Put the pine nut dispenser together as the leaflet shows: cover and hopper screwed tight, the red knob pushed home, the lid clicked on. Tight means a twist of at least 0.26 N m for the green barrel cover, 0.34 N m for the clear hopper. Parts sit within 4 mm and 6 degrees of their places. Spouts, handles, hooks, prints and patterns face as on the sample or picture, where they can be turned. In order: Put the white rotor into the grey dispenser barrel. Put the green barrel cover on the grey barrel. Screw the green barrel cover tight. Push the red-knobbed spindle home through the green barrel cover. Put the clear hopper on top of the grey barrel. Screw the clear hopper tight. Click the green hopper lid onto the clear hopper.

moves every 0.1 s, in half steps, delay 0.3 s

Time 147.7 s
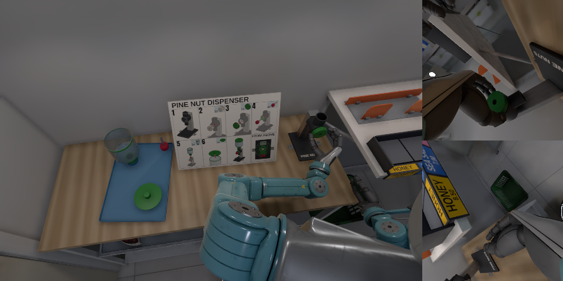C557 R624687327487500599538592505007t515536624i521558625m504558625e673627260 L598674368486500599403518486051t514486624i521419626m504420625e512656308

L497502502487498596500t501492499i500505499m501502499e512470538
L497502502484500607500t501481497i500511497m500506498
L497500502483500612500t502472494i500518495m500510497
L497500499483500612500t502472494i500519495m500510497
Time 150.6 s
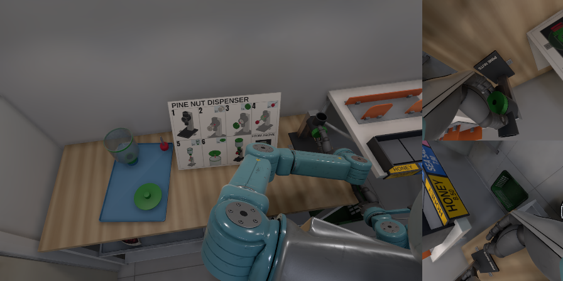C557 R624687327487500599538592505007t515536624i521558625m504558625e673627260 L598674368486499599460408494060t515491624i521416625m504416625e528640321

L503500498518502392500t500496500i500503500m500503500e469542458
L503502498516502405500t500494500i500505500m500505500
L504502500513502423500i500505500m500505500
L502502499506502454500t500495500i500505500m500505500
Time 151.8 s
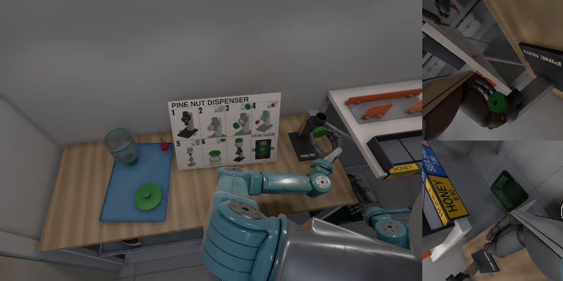C557 R624687327487500599538592505007t515536624i521558625m504558625e673627260 L599674368486499599401490486047t515487624i521425626m504425626e512653312

L496500500481498613500
L494502501482498615500t496465489i501527492
L491504501484498614500t487466490i502528492
L486504500484496599500t478468490i503529492
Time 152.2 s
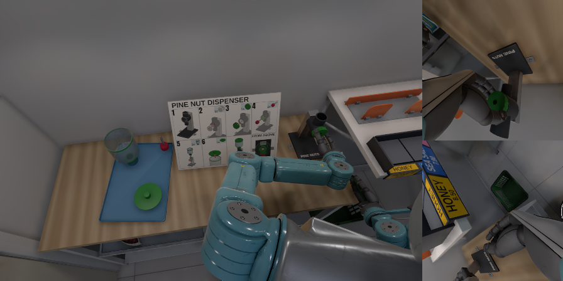C557 R624687327487500599538592505007t515536624i521558625m504558625e673627260 L598674368487499599438422491043t521483624i520424625m503427625e522645320

L482502497487494581500t481471491i503526493m502507497
L476500496493494554500
L475500494497494530500
Lt472479496i506525494m503502498
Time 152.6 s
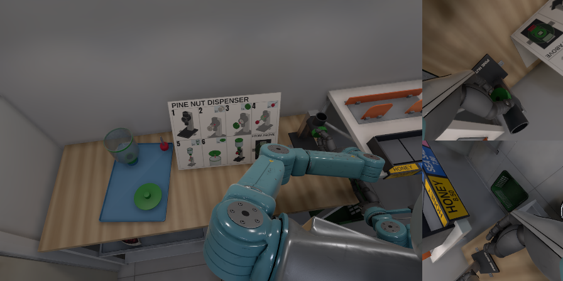C557 R624687327487500599538593505007t515536624i521558625m504558625e673627260 L600674369489499599498400499032t543475621i517424625m502433624e542636318

hold
hold
Lt489488499i503514498m501501499
Lt498499500i501502500m500501500
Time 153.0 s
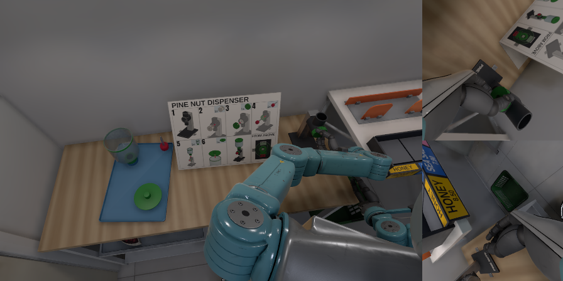C557 R624688327487500599538593505007t515536624i521558625m504558625e673627260 L601674369490502599521402504024t550469618i514425625m501436624e546634316

Lt500502500i500499500m500499500
Lt498503500i500499500m500497500
Lt498504501i500499500m501496500
Lt498504501i500499500m501496500
L473504498501494509500t486515505i503493500m502487500
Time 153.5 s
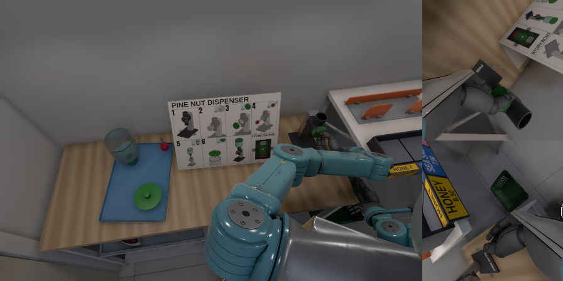C557 R625688327487500599537593505007t515536624i521558625m504558625e673627260 L601674369490501599523403504024t552469618i513423625m500437624e547634316

Lt478519505i504486499m502481500
Lt474515504i508485499m506478500
Lt482508502i508490500m507475500
Lt488503501i504500501m508479500
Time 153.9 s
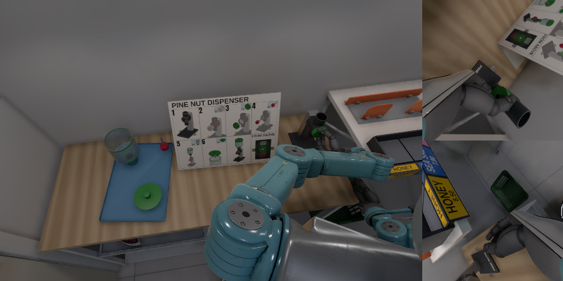C557 R624688327487500599537593505007t515536624i521558625m504558625e673627260 L601673368489500599525403503035t547476620i513419625m499433624e548633315

Lt493501500i501506501m501499501
L504500500501500494500t495500500i499508500m498508501
L502500499505500478500i499506500
L498502501507500458500i500505500
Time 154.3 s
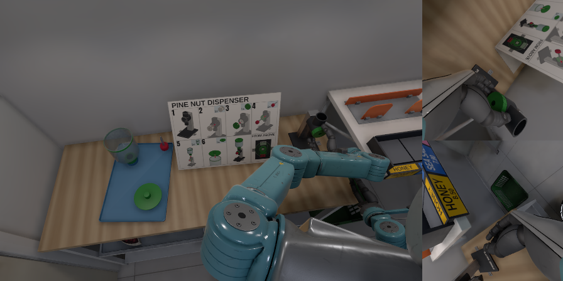C557 R623687327487500599538592505007t515536624i521558625m504558625e673627261 L597674368486500599528404504070t520491624i522405625m506407624e547634315

L498502501507500436500i500504500m500502500e438516525
L500502500509500431500
L502500499509500443500
L502500499507500462500
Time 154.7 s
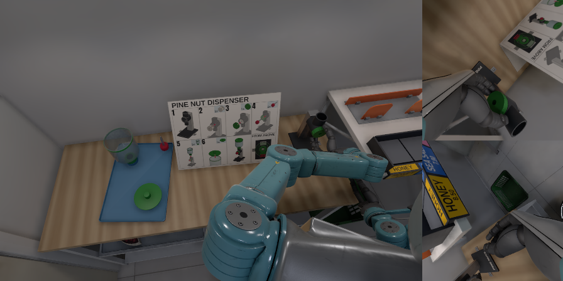C557 R624687327487500599538592505007t515536624i521558625m504558625e673627260 L597674368486499599513401501062t516491624i521413625m504415625e542636317

L501500502504502483500
hold
L500500500500500500500
Lt500495500i500505500m500505500
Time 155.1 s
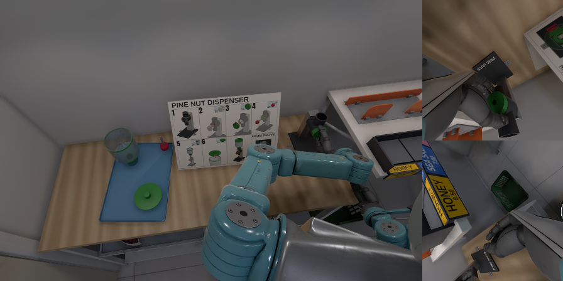C557 R624687327487500599538592505007t515536624i521558625m504558625e673627260 L598674368486500599472404496060t515491624i521416625m504416625e531639320

hold
Li500505500m500505500
Lt500496500i500505500m500505500
Lt500496500i500505500m500505500
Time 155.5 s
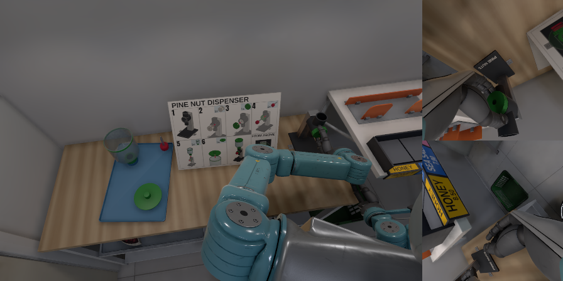C557 R624687327487500599538592505007t515536624i521558625m504558625e673627260 L598674368486500599470405495055t515489624i521419625m504418625e531640320

Lt500496500i500500501m500505500
Lt500489498i500507499m500503499
Lt501476495i499516497m500507498
Lt503464489i499524493m500511496
Lt503465490i499523494
L500500500500500507500t503464489i500525493m500514497
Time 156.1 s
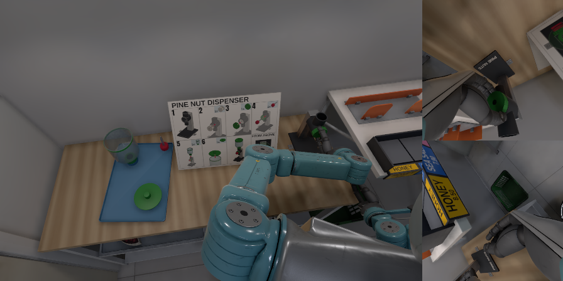C557 R624687327487500599538592505007t515536624i521558625m504558625e673627260 L598674368486500599470405495046t515484624i521423626m504423625e531640320

L499500498497500521500
L499500498495500534500m501513497
L497500499494500539500
L497500499494498532500
L494500499497498518500t494464489
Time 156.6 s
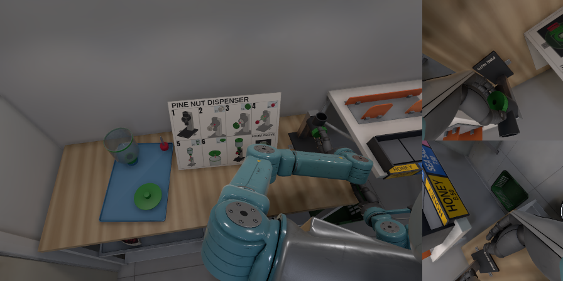C557 R624687327487500599538592505007t515536624i521558625m504558625e673627260 L598674368487499599476403496043t517483624i522424625m503425625e532639320

hold
Lt490464489
hold
Lt489465488i500526493
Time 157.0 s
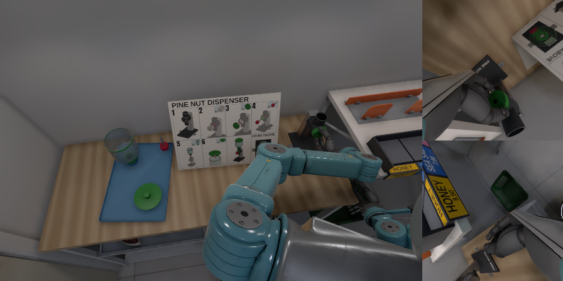C557 R624687327487500599538592505007t515536624i521558625m504558625e673627260 L598674368487500599495400499042t524482624i521424625m503426625e538637319

L494500499
L497500499499500503500t493471492i500521495m502509497
L499500498501500502500t496489498i500508499m501504499
L499500498t500501500i500499500m500499500
L501500497t500501500i500499500m500499500
Lt499501500i500499500m500498500
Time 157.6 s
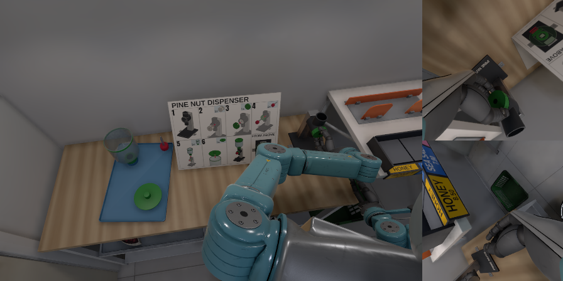C557 R624687327487500599538592505007t515536624i521558625m504558625e673627260 L598674368487499599494400499043t524482624i521424625m503426625e538637319

L498498497t499501500i500499500m500498500
L500500496t498505500i500496500m500495500
L500500493t495509500i501490500m501491500
Rt500498500i500502500m500502500 L503500489t491497500i501502500m502503500
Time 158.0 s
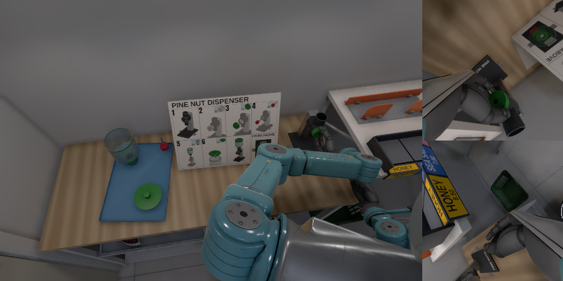C557 R624687327487500599538592505007t515536624i521558625m504558625e673627260 L598674368487499599495400498047t525485624i520421625m503424625e538637319

R497494492500498500500t500492500i500508500m500508500 L510498478t493488500i500511500m501512500
R494486483t500487500i500513500m500513500 L517494466498498501500t496487500i500511500
R486474466501498502500t500483500i500516500m500516500 L527490467498496501500t499490500i500511500m500505500
R482464452503496501500t500482500i500517500m500517500 L533486474499496498500t499497500i500506500m500503500
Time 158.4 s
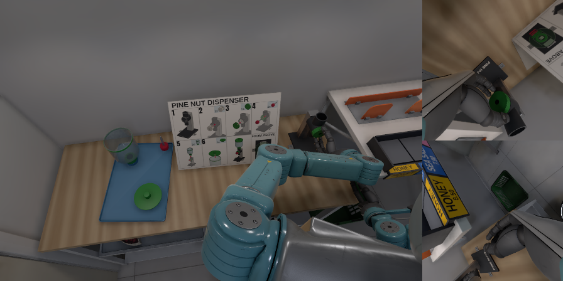C557 R624687327487500599538592505009t515535624i521559625m504559625e673627260 L599674366487499599495400498053t517487624i521418626m504421625e538637319

R484466456t500488500 L530488484t500501500i500502500m500501500
R487474468 L521490492501498497500t500495499i500504499m500504499
R492488484501500502500 Lt500499500i500501500m500501500
R497496495 L504498502t500496499i500504499m500501499
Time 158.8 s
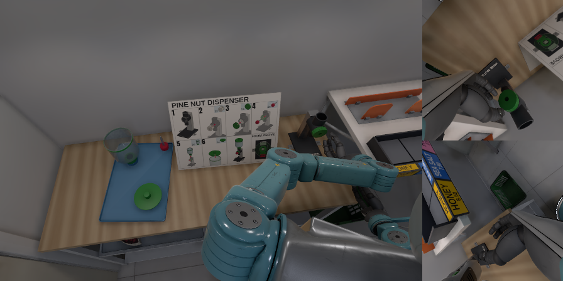C557 R621681319484499599537593507048t515515625i521579625m504579625e675626258 L605672360485500599495400499031t515476625i521431626m504431625e544636315

Lt500501500i500499500m500499500
hold
hold
R501498502 L500498500
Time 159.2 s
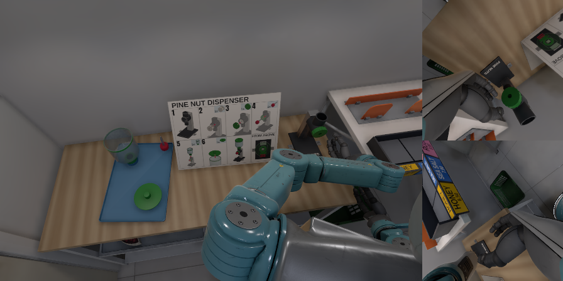C557 R619679316484498599537593507055t515512625i521582625m504582625e676626257 L606671359484500599494400499026t515474624i521433625m504433625e547636314

R500488500e503496489 L500488500e501490497
R500474500e504488476 L500474500e500478493
R499462498e504478472 L499460498e501464490
R500454500e502470473 L499452498e499458491
R500448500e503466475 L500446500e499456491
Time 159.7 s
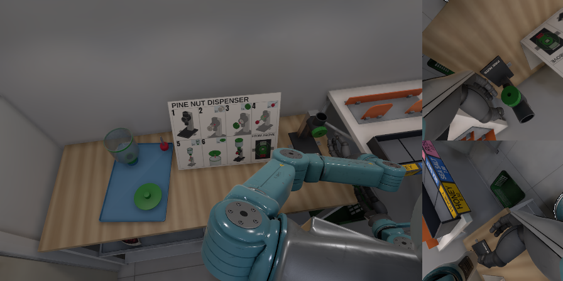C557 R619677316484498599537593508055t515512625i521582625m504582625e676625256 L606669360484500599494400499028t515475624i521432625m504432625e547635314

R500448500e502464477 L500450500e499458491
R500454500e500464481 L500456500e501458490
R500458500e498464485 L500458500e501458490
R500456500e499462484 L500456500e500456493
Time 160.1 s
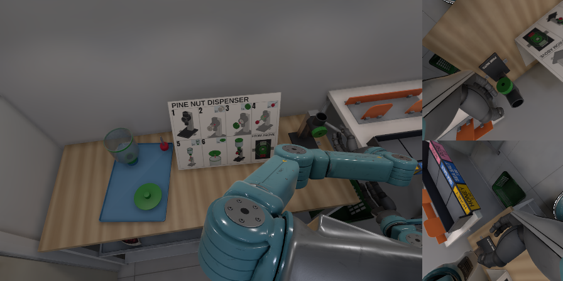C557 R619666316484498599537593508055t515512625i521582625m504582625e677619250 L606658359484500599494400499028t515475624i521432625m504432625e547626312

R500456500e498462485 L500458500e500456493
R500458500e498462485 L500456500e502456492
R500458500e498462485 L500456500e502456492
R500456500e499464484 L500456500e500456493
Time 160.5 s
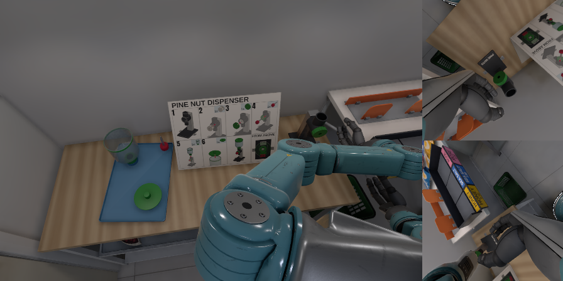C557 R619657316484498599537593508055t515512625i521582625m504582625e677611247 L606649359484500599494400499028t515475624i521432625m504432625e547617310

R500456500e499466484 L500456500e500458493
R500460500e498468482 L500460500e502460492
R500466500e496470482 L500468500e503462489
R500480500e496482482 L500480500e503474489
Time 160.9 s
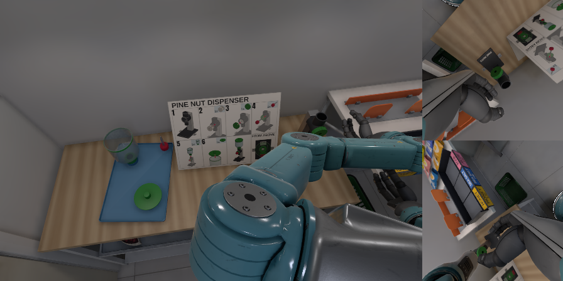C557 R619647316484498599537593508055t515512625i521582625m504582625e676604244 L606639359484500599494400499028t515475624i521432625m504432625e547608309

Re498498485
hold
R500498500 L500500500
hold
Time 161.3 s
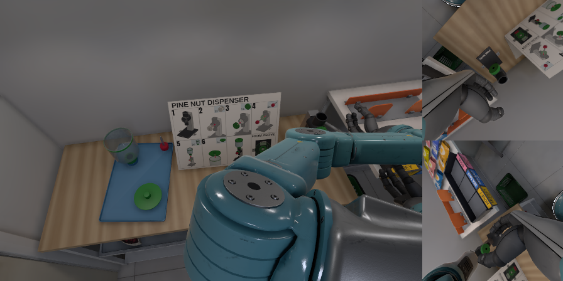C557 R619642316484498599537593508055t515512625i521582625m504582625e675598240 L606633359484500599494400499028t515475624i521432625m504432625e547600306

hold
R497498499500498500500 L491498501501496497500
R494498501503496501500 L482500502501492494500e487500513
R486496504506494501500 L467500504501488487500e474500523
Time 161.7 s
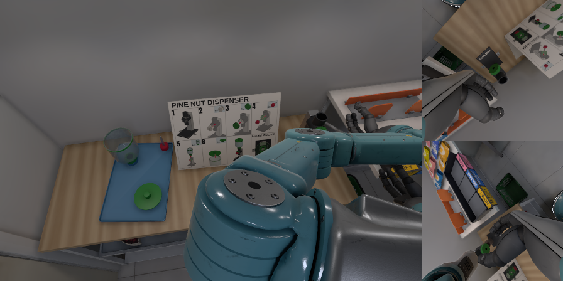C557 R619642316484498599537593508055t515512625i521582625m504582625e675598239 L606634359484500599494400499028t515475624i521432625m504432625e547600306

R479494504506492501500 L453498508501484483500e461500529
R473492505507490503500 L440498509502478477500e451502531
R468492506509488504500 L431500510503474475500e446510527
R468490506509488504500 L428500510503472475500e442516520
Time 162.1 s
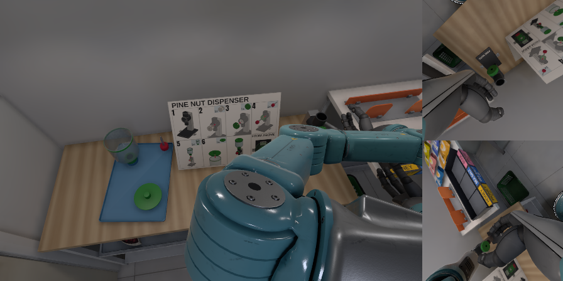C557 R617641316481496598536593511055t515512625i521582625m504582625e675599239 L601634360478500597488401498028t515475624i521432625m504432625e544600309

R468490506509488504500 L428500510502472473500
R469490507509488504500 L428500510502472473500
R467490507508488502500 L426498511503472475500
R468490506508488502500 L426498511503474475500
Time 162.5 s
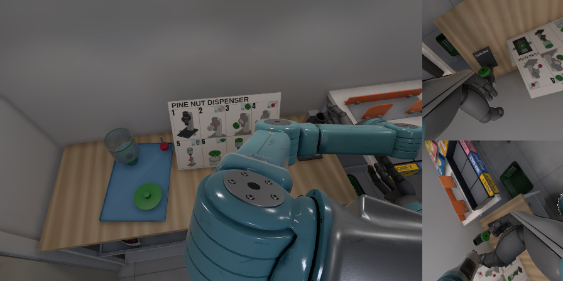C557 R610639318473489596532593520055t515512625i521582625m504582625e674600240 L586634362461505592471405492028t515475624i521432625m504432625e533602315

R468492506509488504500 L426498511505474474500e439520496
R469492507509488504500 L425498509503472475500e440520490
R468490508509488504500 L425498509503472475500
R469490507509488504500 L426498511503472475500
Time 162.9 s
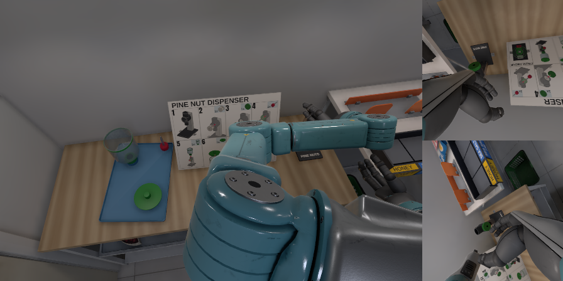C557 R603636319465482592529592528055t515512625i521582625m504582625e672601242 L570634364445513583455412484028t515475624i521432625m504432625e519606316

R468490506509488504500 L426500511502472473500
R468490506509488504500 L426498511502474473500
R468490506509488504500 L426498511505474474500
R468490508508488502500 L425498512505472474500
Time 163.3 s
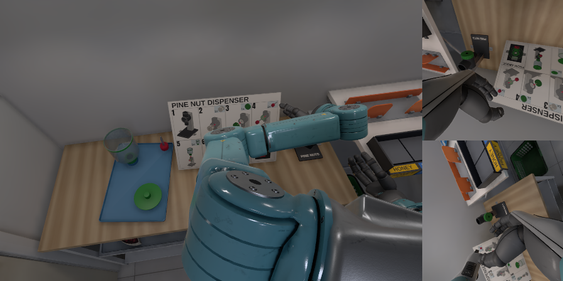C557 R596634320458475587523590537055t515512625i521582625m504582625e670602244 L553634365433524570443423471028t515475624i521432625m504432625e506609315

R468490508508488502500 L425498512503472475500
R469490507509488504500 L425498512503474475500
R469492507508488505500 L425498512503474475500
R467492507509488504500 L424496510502472473500
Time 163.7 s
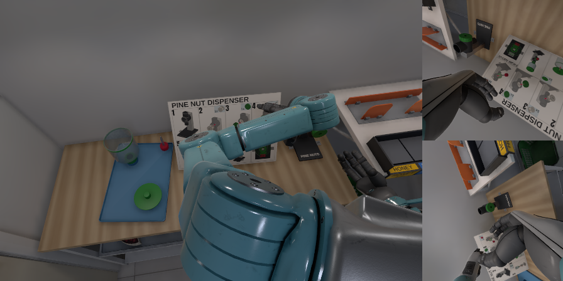C557 R589632322451469581518588545055t515512625i521582625m504582625e668604246 L537634367426537557436436458028t515475624i521432625m504432625e493611312

R468490508509488504500 L424496510502472473500
R467490507509488504500 L422498511503474475500
R469492507508488502500 L423498513503474475500
R468492506508488502500 L422498511502474473500
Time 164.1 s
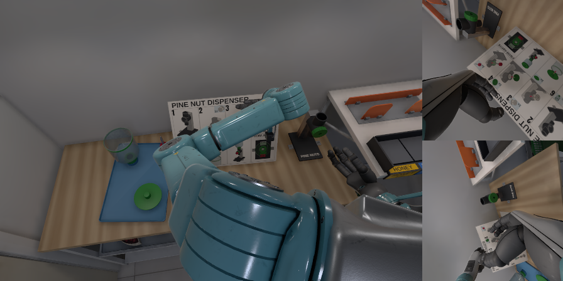C557 R582630323445462574511585552055t515512625i521582625m504582625e665605248 L521634369425551543434450444028t515475624i521432625m504432625e480610308

R468490508509488504500e486500518 L424498510502472473500
R467490507509488504500 L424498510503472475500
R468492508509488504500 L422498511503474475500
R468492508509488504500 L419498510503474475500e448472469
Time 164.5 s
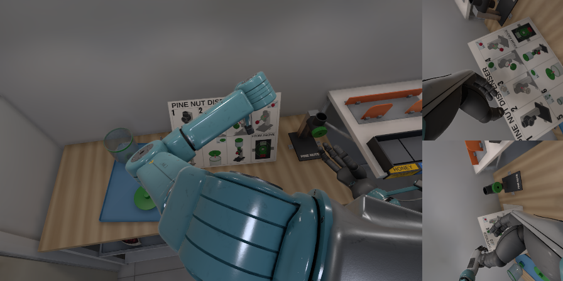C557 R575628324440456567504581558055t515512625i521582625m504582625e662606251 L505634371430565529438464431028t515475624i521432625m504432625e468607303

R468490506508488502500 L419498510503472475500
R468490506507488503500 L421498509502472473500
R468490508508488505500 L421498509504474472500
R468490508509488504500 L421498509505474474500
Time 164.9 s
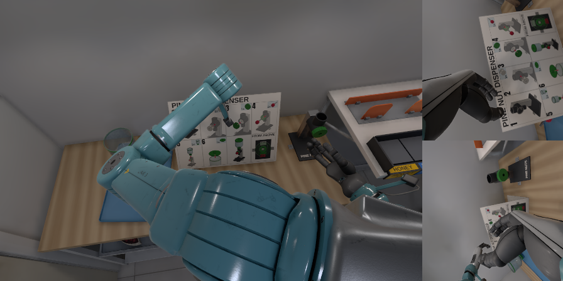C557 R568625326435450558497577563055t515512625i521582625m504582625e658607254 L488634373439577517447476418028t515475624i521432625m504432625e457602296

R468490508509488504500 L419498510503474475500
R468490508509488504500 L421500509503472475500
R468492508508488502500 L421502509503472475500
R468490508508488502500 L424508507503474475500
